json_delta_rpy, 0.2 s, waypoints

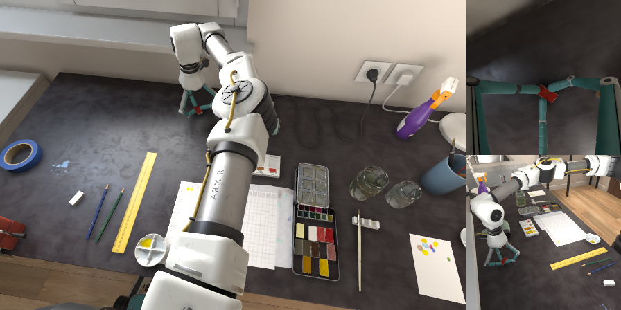R 753 -51 -12, -1 0 -100, -79 -61 1, 20, tips 0 -14 165, 15 8 167, -16 8 167. Base. Camera 172 -259 675, 52 7 -85, 13 -99 1

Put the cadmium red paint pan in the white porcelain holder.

{"arm": {"position": {"x": -4.5, "y": -9.6, "z": 32.7}, "rotation": {"roll": -0.1, "pitch": -0.3, "yaw": -1.0}, "grip": 0.03, "thumb": {"thumb_x": 0.0, "thumb_y": 1.1, "thumb_z": -0.7}, "index": {"index_x": -5.0, "index_y": -1.6, "index_z": -2.4}, "middle": {"middle_x": 4.8, "middle_y": -1.4, "middle_z": -2.2}}, "base": {"forward": -0.5, "left": 0.1, "turn_left": 0.0}}
